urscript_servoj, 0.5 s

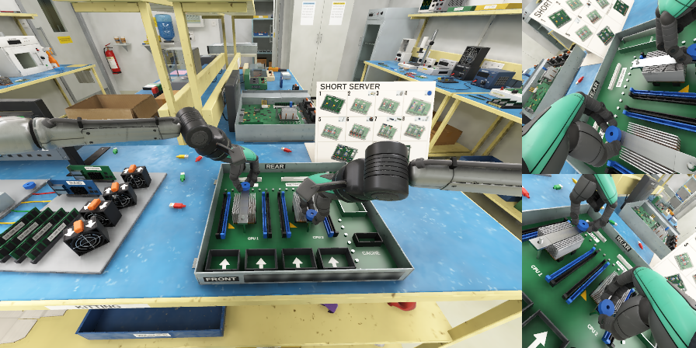R joints 115 59 -109 130 61 -61 65, 460 -116 79, -1 2 -100, 96 28 -1, 18, tips 13 30 124, 24 62 125, 6 63 125, -10 42 57, -22 41 51. L joints 113 38 -109 98 88 -43 19, 562 45 81, 0 1 -100, -72 69 0, 18, tips 15 -28 124, 23 -62 125, 6 -61 125, -10 -42 56, -22 -41 51. Torso joints 219. Base. Camera 159 0 431, 79 0 -62, 0 -100 0
servoj([2.0092, 1.0283, -1.9015, 2.2696, 1.0579, -1.0561, 1.1345]) # right
rq_move(208) # right
set_thumb([0.013, 0.030, 0.124]) # right
set_index([0.024, 0.062, 0.125]) # right
set_middle([0.006, 0.063, 0.125]) # right
set_ring([-0.010, 0.042, 0.057]) # right
set_little([-0.022, 0.041, 0.051]) # right
servoj([1.9770, 0.6678, -1.9052, 1.7106, 1.5339, -0.7548, 0.3375]) # left
rq_move(207) # left
set_thumb([0.015, -0.028, 0.124]) # left
set_index([0.023, -0.062, 0.125]) # left
set_middle([0.006, -0.061, 0.125]) # left
set_ring([-0.010, -0.042, 0.056]) # left
set_little([-0.022, -0.041, 0.051]) # left
set_torso([0.219])
set_base([0.000, 0.000, 0.0000])

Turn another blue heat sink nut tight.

servoj([1.9607, 0.6850, -1.8386, 2.1414, 1.1066, -1.6899, 2.1016]) # right
rq_move(247) # right
set_thumb([0.017, 0.049, 0.118]) # right
set_index([0.023, 0.055, 0.122]) # right
set_middle([0.006, 0.056, 0.122]) # right
set_ring([-0.010, 0.043, 0.056]) # right
set_little([-0.021, 0.041, 0.051]) # right
servoj([1.7037, 0.5186, -1.5648, 1.2522, 2.0986, -1.2063, -1.0602]) # left
rq_move(247) # left
set_thumb([0.017, -0.048, 0.118]) # left
set_index([0.022, -0.052, 0.122]) # left
set_middle([0.006, -0.055, 0.122]) # left
set_ring([-0.010, -0.043, 0.056]) # left
set_torso([0.220])
set_base([0.000, 0.000, -0.0004])
